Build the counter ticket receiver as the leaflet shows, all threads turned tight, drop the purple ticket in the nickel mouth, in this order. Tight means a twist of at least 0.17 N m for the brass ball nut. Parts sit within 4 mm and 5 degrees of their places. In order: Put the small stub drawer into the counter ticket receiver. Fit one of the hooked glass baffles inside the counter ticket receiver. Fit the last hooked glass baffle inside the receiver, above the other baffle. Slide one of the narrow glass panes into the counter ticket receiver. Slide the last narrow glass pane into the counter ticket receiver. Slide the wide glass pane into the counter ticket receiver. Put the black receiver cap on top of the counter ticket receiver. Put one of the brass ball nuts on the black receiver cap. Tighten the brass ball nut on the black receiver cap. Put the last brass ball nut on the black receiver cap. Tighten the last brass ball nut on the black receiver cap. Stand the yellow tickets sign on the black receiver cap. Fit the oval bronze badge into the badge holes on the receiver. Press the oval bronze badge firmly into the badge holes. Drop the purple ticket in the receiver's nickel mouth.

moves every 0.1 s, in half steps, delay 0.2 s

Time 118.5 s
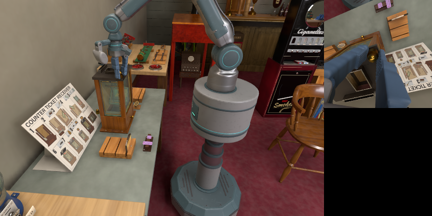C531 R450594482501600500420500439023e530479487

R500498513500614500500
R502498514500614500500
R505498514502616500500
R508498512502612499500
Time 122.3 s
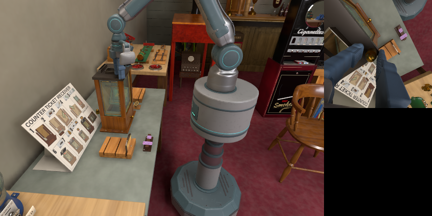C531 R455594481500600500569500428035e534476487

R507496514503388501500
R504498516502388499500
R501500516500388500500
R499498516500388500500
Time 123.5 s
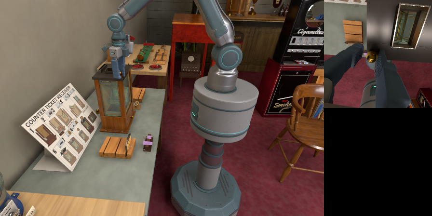C531 R453594487500600500527500596035e533477489

hold
hold
hold
R503500497
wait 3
R501498498500500500465
hold
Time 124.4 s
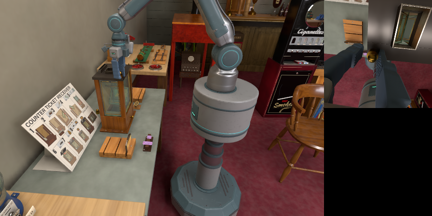C531 R453594487500600500528500596035e533477489

hold
hold
hold
hold
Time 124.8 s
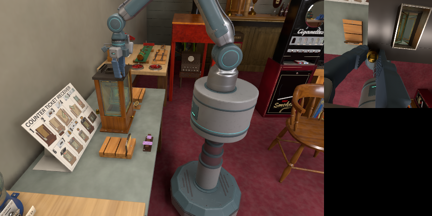C531 R453594487500600501527499596023e533477489

R504498499498514501500
R505498496498538501500
R509498495498566501500
R509498492498592501500
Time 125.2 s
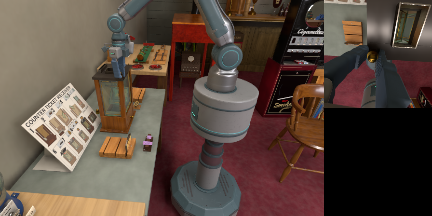C531 R453594487500600501540499592023e533477489

R510498489498606501500
R508498488497610500500
R505498486497612500500
R504498486497612501500
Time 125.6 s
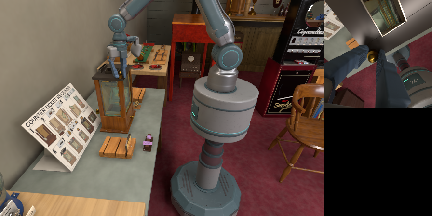C531 R455594485501600501592499540023e534476488

R501498486498610502500
R498498486498610502500
R495498487498610502500
R492498488499610503500
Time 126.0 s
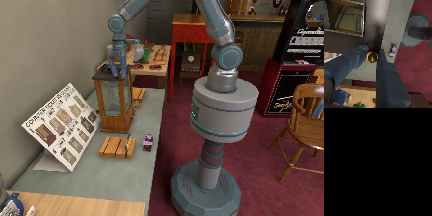C531 R455594482501600500586499450023e533477487

R491498491500612503500
R490498493500612503500
R489498496501610503500
R488498498499610502500
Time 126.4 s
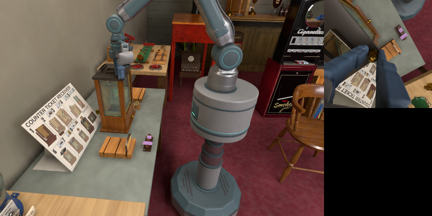C531 R453594481501600500531500405023e532477487

R488498501500610502500
R490498503500610502500
R491498505501612502500
R492498507501612502500
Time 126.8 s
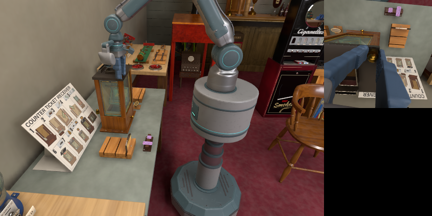C531 R450594481501600499442500419023e531478487

R494498508501604501500
R497498508500590500500
R499498506500578500500
R500498506502568501500
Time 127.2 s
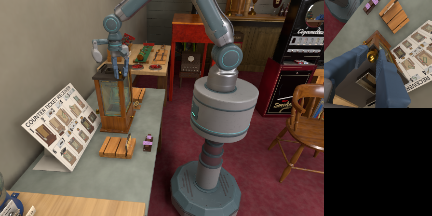C531 R449594483500600499404500471023e530479488

R499498506502558500500
R500498506500554500500
R500498506500546500500
R501498506500538500500
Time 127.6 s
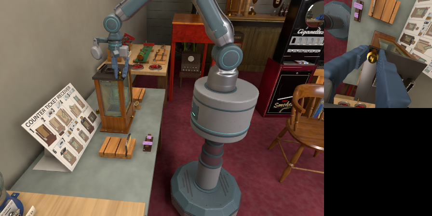C531 R449594484500600500402500519023e530479488

R503498503500528500500
hold
hold
hold
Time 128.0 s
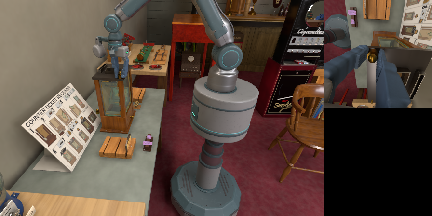C531 R449594485500600500406500533023e530479488

R503498501499502498514
hold
hold
hold
R502498499500502500500
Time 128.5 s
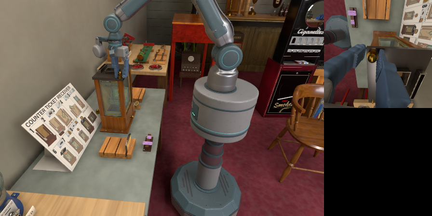C531 R449594485500600500406500534038e530479488

hold
R500488500
R497470503
R497446503
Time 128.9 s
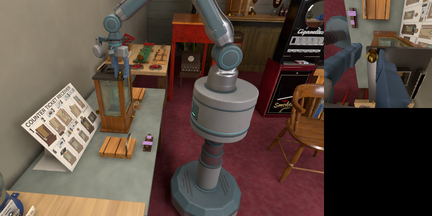C531 R449594485500600500406500535038e530479488

R501426502
R502424499
R502440499
R502462499
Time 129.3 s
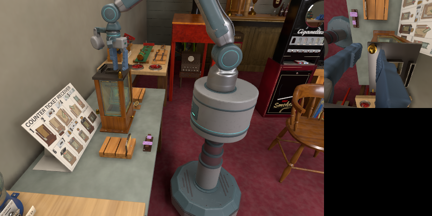C531 R448578485500600500406500535038e535475489

hold
hold
hold
B500497500
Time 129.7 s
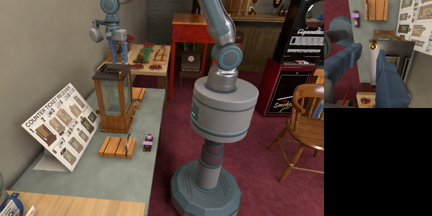C531 R448576485500600500406500535038e537475489

B500490500
B499479500
R502496506 B498467500
B498456500
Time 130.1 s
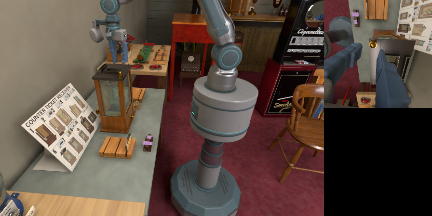C531 R448576489500600500406500535038e536475493

B498448500
B497442501
B497437501
B497434500
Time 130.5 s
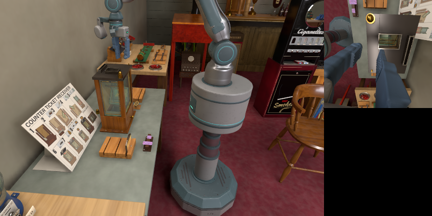C531 R448575514500600500406500534038e537475515

B497434500
B497436500
R502498499 B497439500
B497445501
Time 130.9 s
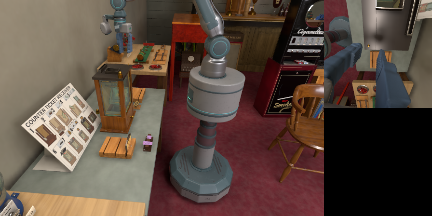C531 R448575539500600500406500534038e536475543

B498452501
B499461500
B499472500
B499484500
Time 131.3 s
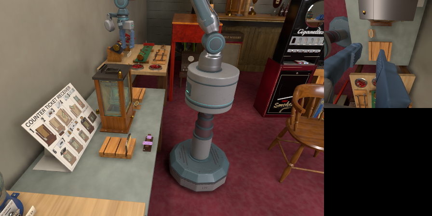C531 R448575562500600499406500534038e536475564

hold
hold
hold
hold
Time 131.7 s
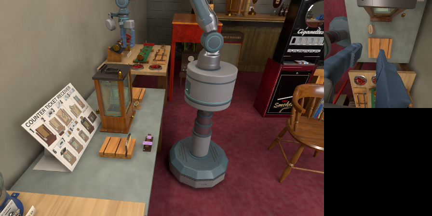C531 R448575564500600500406500534038e536475568

R486520497496502501500
R469544490494504500500
R450570485489508500500
R437584481485510501500
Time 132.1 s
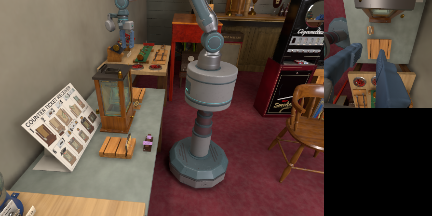C531 R445580563500600497407501536038e532477568

R434590479486510501500
R432592479486510502500
R433592477486510502500
R433592479484510503500
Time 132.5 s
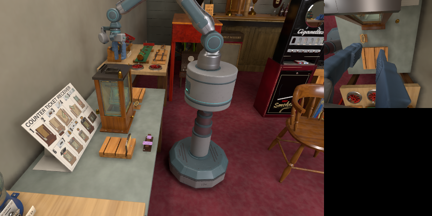C531 R430600559500599487409506542038e515491569

R433592477484510504500
R434594478485508506500
R438596474488506507500
R444598470489504509500
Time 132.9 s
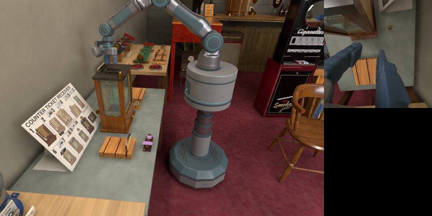C531 R415620554498597476412510547038e500510570

R448600463490500510500
R452600461492496514500
R457600458491494517500
R462598457493496516500
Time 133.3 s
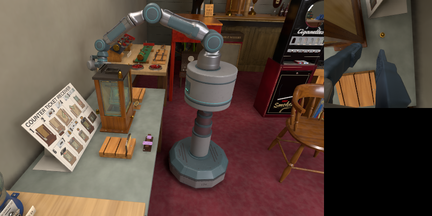C531 R402645546492595469411507546038e490530568

R468588461493496513500
R474574466493496513500
R481554476495498512500
R489534483497498508500
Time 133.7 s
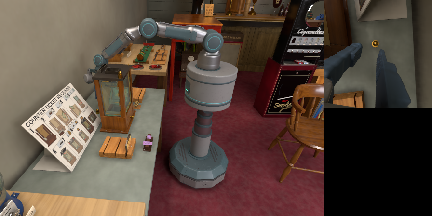C531 R396664538485592464410502543038e485549566

R496514491
hold
R502496499
hold
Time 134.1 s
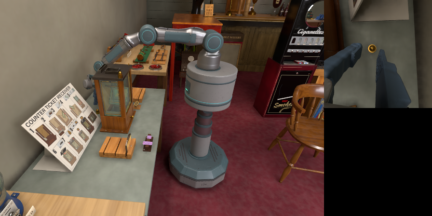C531 R394668536483591463409500542038e485555565

R503500497
R499518489
R495536480
R494546477
R495542480
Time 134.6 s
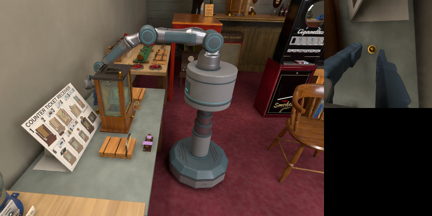C531 R394671535483591463409500542038e484560563

R500532485
R503518488
R504506494
hold
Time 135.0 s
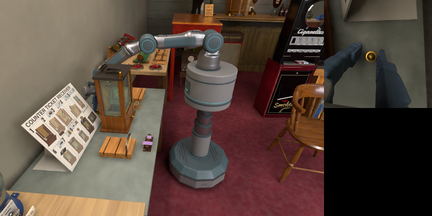C531 R393679530483592463409500542038e485570561

hold
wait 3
R503496503
hold
hold
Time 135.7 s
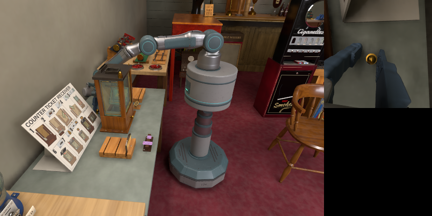C531 R393680530483591463409500542038e485570561

hold
R504496500500500500462
R504498500
hold
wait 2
